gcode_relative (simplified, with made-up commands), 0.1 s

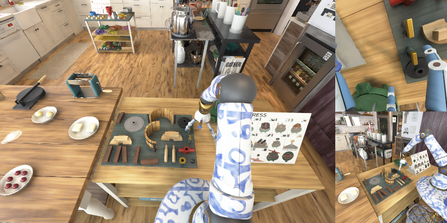R 548 -33 81, 0 0 -100, 74 67 0, 142, tips 0 -112 126, 71 41 147, -71 41 147. Base. Camera 19 153 796, 68 1 -74, 2 -100 0

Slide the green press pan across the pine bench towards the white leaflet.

G91 G1 X-0.7 Y-4.1 Z0.6
